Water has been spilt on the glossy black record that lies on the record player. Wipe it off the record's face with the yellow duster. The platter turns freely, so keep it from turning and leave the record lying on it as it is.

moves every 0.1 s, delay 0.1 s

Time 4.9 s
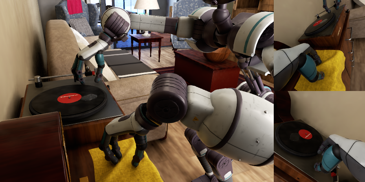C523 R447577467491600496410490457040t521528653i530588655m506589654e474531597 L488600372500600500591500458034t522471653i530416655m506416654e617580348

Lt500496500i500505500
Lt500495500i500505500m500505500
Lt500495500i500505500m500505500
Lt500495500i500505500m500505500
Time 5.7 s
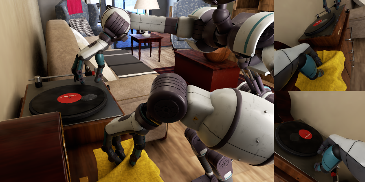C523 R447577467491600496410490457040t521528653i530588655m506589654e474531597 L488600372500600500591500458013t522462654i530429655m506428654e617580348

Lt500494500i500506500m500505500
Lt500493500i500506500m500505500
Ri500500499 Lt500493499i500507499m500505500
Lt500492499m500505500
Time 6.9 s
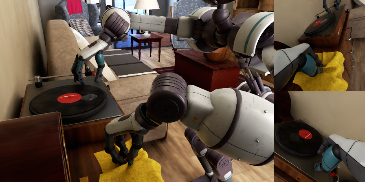C523 R447577467491600496410490457040t521528653i530588655m506589654e474531597 L488600373500600500591500458000t520454654i530438655m506439654e616580348

L499495500i498524489
L500487501
L501477501
L501468501
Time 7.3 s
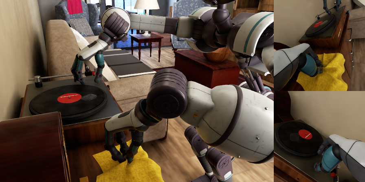C523 R447577467491600496410490457040t521528653i530588655m506589654e474531597 L488596373500600500591500458000t520454654i530438655m506439654e616579348

L500458502
L500452503
L500448504
L499448505501500501500
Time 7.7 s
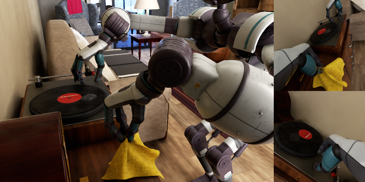C523 R447577467491600496410490457040t521528653i530588655m506589654e474531597 L489578374500600500591500458000t520454654i530438655m506439654e611574347

Ri500502500 L495449508501500502500
L491451513501500503500e475485501
L485456519502500505500e472488503
L479462525504500507500e472493505
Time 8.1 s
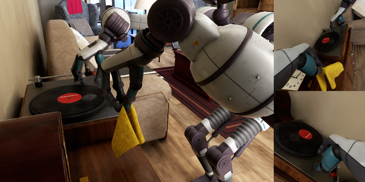C523 R447577467491600496410491457040t521528653i530588654m506589654e474531597 L486556378496600501591504458000t520454654i530438655m506439654e602568346

L476472527504500508500
L476481526504500508500
Ri500501501 L480490521503500507500
L485495515502500506500
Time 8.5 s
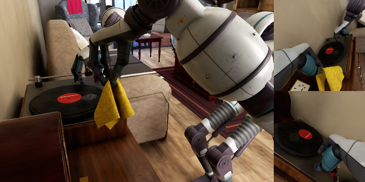C523 R447577467491600496410490457040t521528653i530589654m506589654e474531597 L476545389485599507590516459000t520454654i530439654m506439654e590567349

L492498509
L497500503
hold
R500503500i501500500 L499501499501500501500
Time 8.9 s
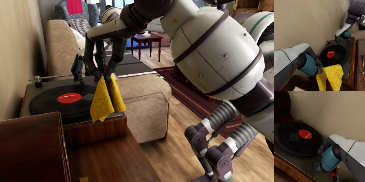C523 R447577467491600496410490457040t521528653i529589655m506589654e474531597 L473544393482598508589520459000t519454654i530439655m506439654e587568350

hold
hold
L500500500
hold
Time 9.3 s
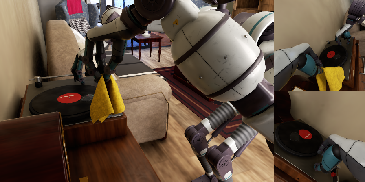C523 R447577467491600496410490457040t521528653i530588655m506589654e475531597 L473544393481598509589521459000t519454654i530439655m506439654e588569350

hold
Ri500501500
hold
hold
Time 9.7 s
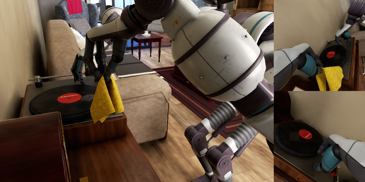C523 R447577467491600496410490457040t521528653i530588654m506589654e474531597 L473544393481598509589521459000t519454654i530439655m506439654e588569350

hold
Ri499501501
hold
hold
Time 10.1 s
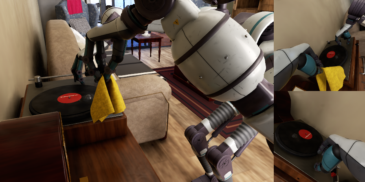C523 R447577467491600496410490457040t521528653i530588655m506589654e475531597 L473544393481598509589521459000t519454654i530439655m506439654e588569350

Ri500501500 L495501509
L490502520
L484504531
Ri501501500 L481505539
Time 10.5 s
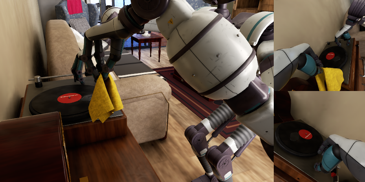C523 R447577467491600496410490457040t521528653i529589655m506589654e474531597 L470544398481598509589521459000t519454654i530439655m506439654e585569351

L479506545
L477508547
L477515546
L479524543
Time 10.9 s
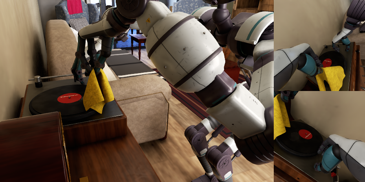C523 R447577467491600496410490457040t521528653i530588655m506589654e474531597 L461548417481598509589521459000t519454654i530439655m506439654e572571357

L484535534500499500500
L488543525e498521509
L492543517e505521505
L495537509
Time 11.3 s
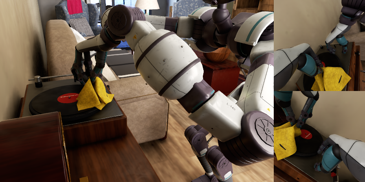C523 R447577467491600496410490457040t521528653i530589655m506589654e475531597 L455563431482598508589520460000t519454654i530439654m506439654e566578363

L497527504
Ri500500501 L497518503
Ri500500501 L491510503
L484506501
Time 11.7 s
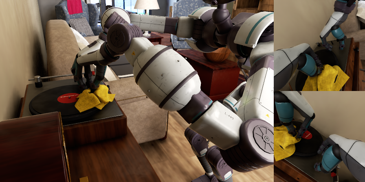C523 R447577467491600496410490457040t521528653i530588655m506589654e475531597 L454573433481598509589521460000t519454654i530439655m506439654e568584365

Ri500500499 L484503490
R499503500 L492501478
L509500474
Ri500501500 L524500481
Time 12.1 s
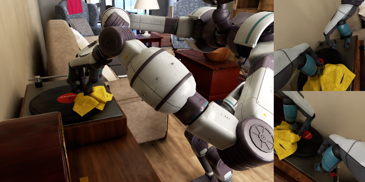C523 R447577467491600496410490457040t521528653i530588654m506589654e474531597 L449574427481598509589521460000t519454654i530439655m506439654e567584365

L530500496
Ri500501501 L528500508
L517501510
hold
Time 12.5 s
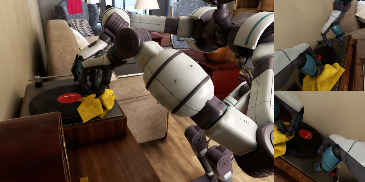C523 R447577467491600496410491457040t521528653i530588654m506589654e474531597 L461573427480598509589521460000t519454654i530439655m506439654e576585361

hold
R499503500
hold
L500501500
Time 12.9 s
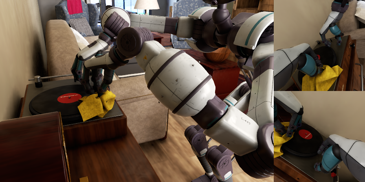C523 R447577467491600496410490457040t521528653i530588655m506589654e474531597 L461574427481598509589521460000t519454654i530439655m506439654e577585361

hold
R500503500
L499501499
hold
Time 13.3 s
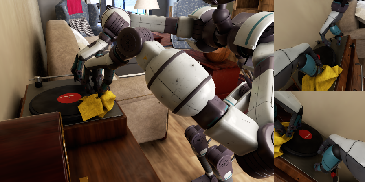C523 R447577467491600496410490457040t521528653i530588655m506589654e474531597 L461574427481598509589521460000t519454654i530439655m506439654e577585360

hold
hold
L500501505
L500503516
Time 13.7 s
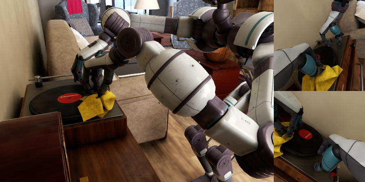C523 R447577467491600496410490457040t521528653i530588655m506589654e474531597 L461574427481598509589521460000t519454654i530439655m506439654e577585361

L497504525
L490504527
L482503522
L475502513
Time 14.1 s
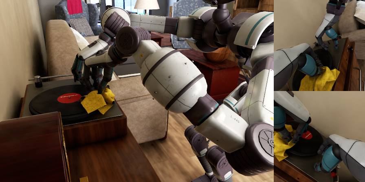C523 R447577467491600496410490457041t521528653i530589655m506589654e474531597 L459575437481598509589521460000t519454654i530439655m506439654e572586364

L472502504
L472502493
L476502483
L484502475
